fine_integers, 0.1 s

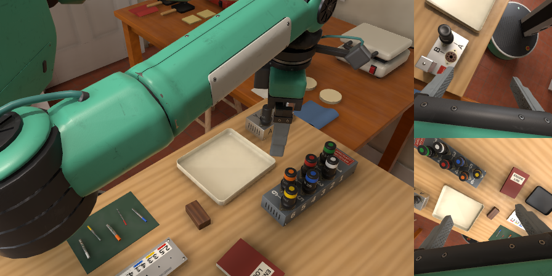R 671 -114 271, 0 0 -100, 0 -100 0, 110. L 633 265 146, -35 -34 -87, -89 41 20, 100. Camera 621 -558 650, -11 72 -69, 99 14 -1
67088,-11434,27127,31392,-6,-24,11000,63322,26508,14564,14761,-21830,1269,10000

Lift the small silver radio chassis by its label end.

67087,-11458,27139,31407,-7,-14,11000,67839,24140,13292,11324,-23191,2684,10000
